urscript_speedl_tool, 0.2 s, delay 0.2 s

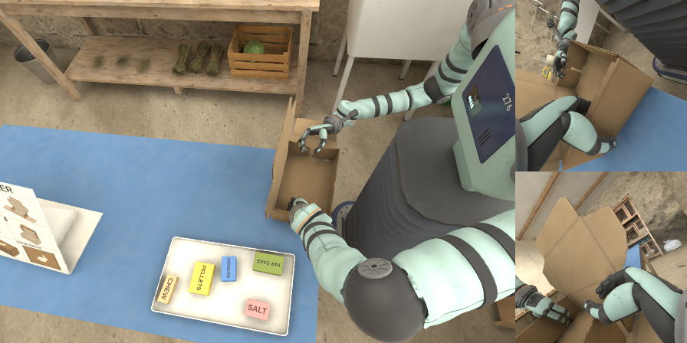R 120 745 483, -23 12 -97, -97 -14 21, 20, tips 23 28 103, 18 62 105, 7 60 105. L 46 789 281, -36 93 -6, -20 -14 -97, 34, tips 12 -22 105, 17 -72 105, 3 -66 105. Base. Camera 1616, -6 87 49, 100 7 0

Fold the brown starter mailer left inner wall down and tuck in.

speedl(in_tool([0.002, 0.001, 0.002, 0.01, 0.00, 0.02]), a=5) # right
rq_move(156) # right
set_thumb([0.000, 0.000, 0.000]) # right
set_index([0.000, 0.000, 0.000]) # right
set_middle([0.000, 0.000, 0.000]) # right
speedl(in_tool([-0.002, 0.000, 0.003, 0.00, 0.00, 0.02]), a=5) # left
rq_move(179) # left
set_thumb([-0.002, -0.006, -0.001]) # left
set_index([0.000, 0.007, 0.001]) # left
set_middle([0.000, 0.000, 0.000]) # left
set_base([0.000, 0.000, 0.00])
